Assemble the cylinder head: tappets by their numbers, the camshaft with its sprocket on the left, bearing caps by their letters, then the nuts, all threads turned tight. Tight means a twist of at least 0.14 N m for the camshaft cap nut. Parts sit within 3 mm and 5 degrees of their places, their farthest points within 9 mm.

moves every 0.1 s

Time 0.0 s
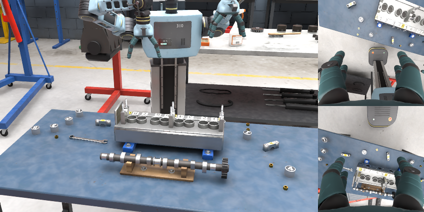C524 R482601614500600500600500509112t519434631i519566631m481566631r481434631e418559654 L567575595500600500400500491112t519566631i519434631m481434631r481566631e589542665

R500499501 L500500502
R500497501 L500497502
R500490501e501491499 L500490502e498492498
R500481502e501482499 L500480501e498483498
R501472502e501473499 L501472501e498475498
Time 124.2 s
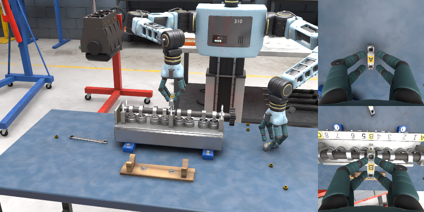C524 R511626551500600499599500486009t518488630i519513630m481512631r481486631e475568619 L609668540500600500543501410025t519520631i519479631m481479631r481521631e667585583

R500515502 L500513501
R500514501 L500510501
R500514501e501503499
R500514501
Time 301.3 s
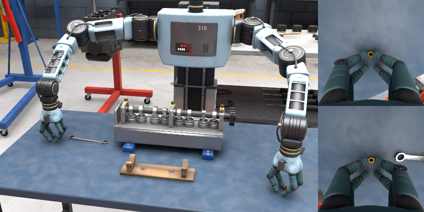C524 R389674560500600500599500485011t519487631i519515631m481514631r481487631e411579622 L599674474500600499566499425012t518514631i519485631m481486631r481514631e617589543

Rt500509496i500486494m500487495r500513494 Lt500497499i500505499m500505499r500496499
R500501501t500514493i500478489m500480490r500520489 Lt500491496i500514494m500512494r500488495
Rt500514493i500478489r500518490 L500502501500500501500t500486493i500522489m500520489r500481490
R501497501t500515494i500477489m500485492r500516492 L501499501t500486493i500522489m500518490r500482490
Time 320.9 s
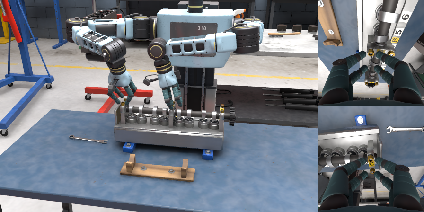C524 R463630558506596529402501520019t518483631i519517631m481516630r481484630e415572604 L514630546530595501497500600020t518518631i519482631m481484630r481516630e574569541

R494498499500430500500e508494482 L498500509500424500500m500497501
R493498498500426500500e506495487 L497500508500424500500r500502501
R493499497500425501500r500499500 L496499507500424500500
R494499496500424501500 L494499506500424500500
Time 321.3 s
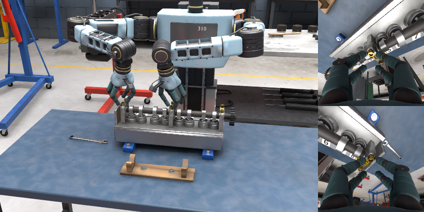C524 R460630558485596525416501446021t518482631i519519631m481518631r481482631e417570600 L513630549519596522425500566020t518518631i519482631m481482631r481518631e579571540

R496499495500424501500 L493499505500424500500e528497495
R498498493500424500500 L493499503501424500500
R499499493500424500500e496497512 L493499500501424500500
R501499492500424500500 L493499499501424500500
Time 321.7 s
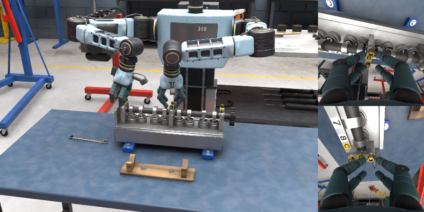C524 R459630555472596505483500402021t518482631i519519631m481518631r481482631e416570601 L510630550497596529401500489020t518518631i519482631m481482631r481519631e588570538

R502499492500424501500 L493499497501424500500
R504499493500424501500 L494499496501424500500
R506499494500424501500 L496498495501424501500
R507499495500424500500 L497499494501424501500
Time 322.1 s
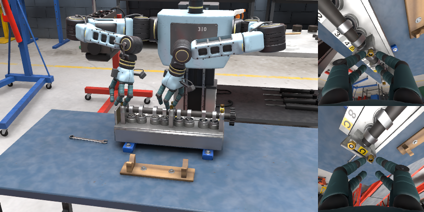C524 R459630552475596485552500415021t518482631i519519631m481518631r481482631e413571609 L507630548479596520432500426020t518518631i519482631m481482631r481519631e595565538

R508499496500424500500e492506536 L499499493500424501500
R509499498500424500500e493505536 L500500492501424500500
R509499500499424500500e496505532 L502500493501424500500
R509499501499424500500e498504526 L503501493500426501500
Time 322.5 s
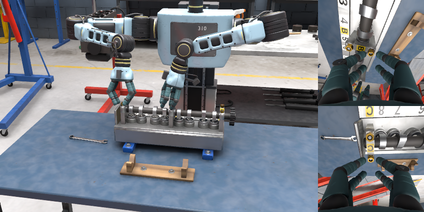C524 R462630550494596472598500480021t518482631i519519631m481518631r481482631e411573621 L506630545471596497508500400020t518518631i519482631m481482631r481519631e595556540

R509499502499424500500 L504500494500435501500
R509499504499424500500 L504500495500448501500
R508499506499424500500 L504500497500466501500
R507499507499423500500
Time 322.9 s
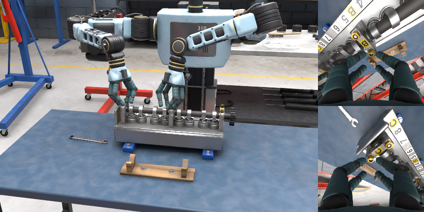C524 R465630551519596479575500566021t518482631i519519631m481518631r481482631e410574625 L507631543479595479572500431020t518518631i519482631m481482631r481519631e589551542

R506500508499423500500
R505501509499425499500
R503500508500435499500e503496478
R502500507500448499500e503495480
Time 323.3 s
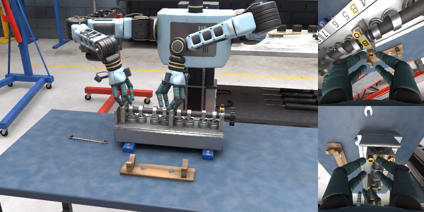C524 R467630554529596499504500600021t518482631i519519631m481518631r481482631e411574620 L507631542480595477576500435020t518518631i519482631m481482631r481519631e589550543

R501499504500467500500
hold
hold
hold
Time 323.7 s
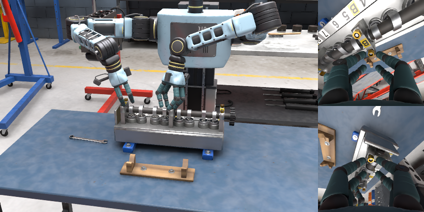C524 R467630555529595507475500597021t518482631i519519631m481518631r481482631e411572617 L507631542480595477576500435020t518518631i519482631m481482631r481519631e589551543

hold
hold
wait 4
R501500501500503500500t500504500i500494499m500496500r500505500 Lt500496500i500505500m500505500r500495500
R501500500500508500500
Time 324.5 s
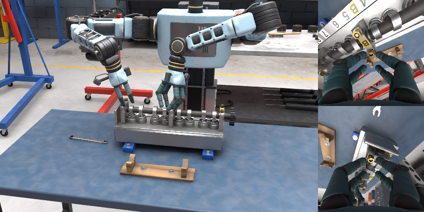C524 R467630555529596507477500597017t518484631i519516631m481517631r481483631e411572617 L507631542480595477576500435017t518517631i519483631m481483631r481517631e589551543

R501500499500518500500m500496500 Lt500496500i500505500m500505500r500494500
R502499497499530500500t500504500i500496500m500496500r500504500 Lt500496500i500504500m500504500r500496500
R501499496499546500500t500502500i500496499m500497499r500504499 Lt500498499i500505498m500504498r500495498
R500499494500560500500t500504498i500492497m500493497r500508497 Lt500495498i500509496m500508496r500491496
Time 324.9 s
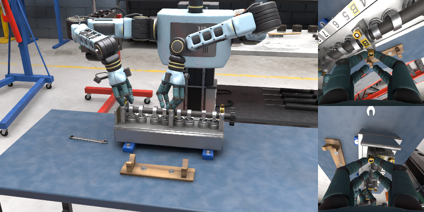C524 R467630554529596496511500599011t518487631i519514631m481512630r481488631e411573620 L507631543480595477576500435011t518514631i519487631m481489630r481511631e589551543

R499500494500569500500t500506497i500487494m500489495r500511495 L502500501500503500500t500493497i500513495m500511495r500489495
R498500494500573500500i500488495m500491496 L501500501500508500500i500512495
R496499494500575500500t500507497i500487495m500493497r500507497 L500500502500519500500t500493497i500512495r500494497
R494498495500575500500i500488496 L499499503500531500500m500506498
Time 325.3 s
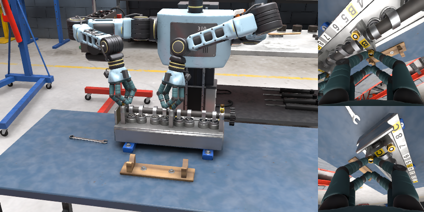C524 R465631551518596477578500563009t518487630i519512630m481507628r481494628e410574625 L507631543478595480568500427008t518512630i519488631m481494628r481506628e590551542

R493499497499575500500e501496492 L499499505500546500500
R493499498499575500500i500488495m500495498e502494483 L499499507500560500500t500494498i500513495
R493499500499576500500e503492474 L500499508499569500500
R493499502499576500500e505493467 L501499509499573501500
